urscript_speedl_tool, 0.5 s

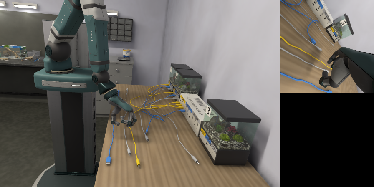R -44 424 692, -3 95 -31, 98 -4 -21, 17, tips 17 25 107, 17 69 108, 6 44 74. Base. Camera 491, 3 35 94, 100 -8 0

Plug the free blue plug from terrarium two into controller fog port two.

speedl(in_tool([0.165, 0.162, 0.018, -0.24, -0.29, -0.77]), a=5)
rq_move(211)
set_thumb([0.000, 0.000, 0.000])
set_index([0.000, 0.000, 0.000])
set_middle([0.000, 0.000, 0.000])
set_base([0.000, 0.000, 0.000])
